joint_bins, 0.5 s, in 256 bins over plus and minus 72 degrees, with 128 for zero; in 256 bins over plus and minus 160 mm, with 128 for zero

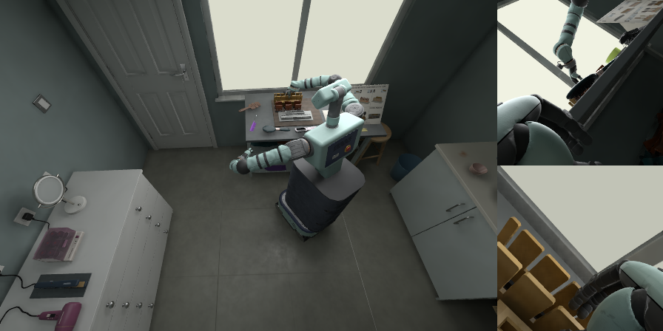R joints 101 49 -103 71 -138 69 -108, 704 -255 858, 6 -4 -100, 85 -52 8, 22, tips 12 22 104, 17 57 105, 4 57 106. L joints 43 71 -80 76 -137 -67 -134, 463 296 706, 35 -60 -71, -24 68 -69, 18, tips 13 -24 105, 18 -55 105, 3 -55 106. Torso joints 181. Base. Camera -398 812 1996, 49 -28 -82, -54 -84 -4

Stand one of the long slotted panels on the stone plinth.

128 128 128 128 128 128 129 36 128 132 128 128 123 128 128 123 128 128 128 128 128 128 128 128 58 128 128 128 128 128 128 128 128 128 128 128 128 128
